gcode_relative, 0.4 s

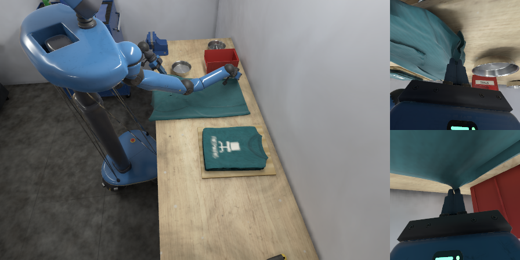R 833 -332 915, 70 11 -71, -15 99 0, 3. L 417 4 959, 30 -48 -82, 85 53 0, 4. Base. Camera -282 -1025 1991, 41 41 -81, 73 -68 3

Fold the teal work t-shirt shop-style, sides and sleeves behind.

T1 G91 G1 X-4.7 Y-6.8 Z-3.0 A0.0 B-0.1 C-1.8 S6.2
T2 G91 G1 X-16.3 Y-14.7 Z-21.5 A2.2 B1.7 C0.2 S6.5
